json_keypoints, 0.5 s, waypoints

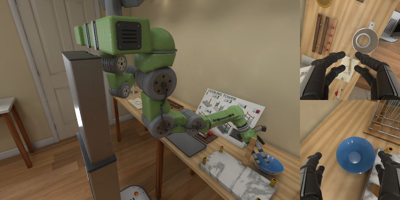R 640 -418 98, 31 -60 -74, -89 -46 0, 126, tips 18 -74 147, 18 74 147, -18 72 147, -18 -74 147. L 513 411 311, 7 -3 -100, -94 -34 -5, 21, tips 18 19 147, 18 -19 147, -18 -19 147, -18 19 147. Base. Camera -192 -584 668, 50 76 -41, 84 -55 1
{"right": {"points": [602.8, -346.5, 186.8, 704.7, -384.6, 97.9, 574.8, -451.5, 97.7], "thumb": [18.4, -73.9, 146.7], "index": [18.4, 73.7, 146.7], "middle": [-18.4, 72.2, 147.4], "ring": [-18.4, -73.7, 146.7]}, "left": {"points": [505.1, 415.3, 431.0, 493.6, 404.2, 310.2, 532.6, 418.2, 312.4], "thumb": [18.4, 18.8, 146.6], "index": [18.4, -18.7, 146.8], "middle": [-18.4, -18.7, 146.8], "ring": [-18.4, 18.7, 146.8]}, "base": [0.0, 0.0, 0.000]}

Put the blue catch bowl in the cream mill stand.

{"right": {"points": [602.9, -349.3, 185.8, 698.8, -400.3, 96.7, 561.4, -449.9, 96.9], "thumb": [18.4, -73.8, 146.7], "index": [18.4, 73.6, 146.7], "middle": [-18.4, 76.5, 145.5], "ring": [-18.4, -73.6, 146.7]}, "left": {"points": [505.4, 415.3, 430.9, 493.7, 404.2, 310.2, 532.7, 418.2, 312.3], "thumb": [18.4, 18.8, 147.3], "index": [18.4, -19.0, 146.9], "middle": [-18.4, -19.0, 146.9], "ring": [-18.4, 19.0, 146.9]}, "base": [0.1, 0.0, 0.000]}
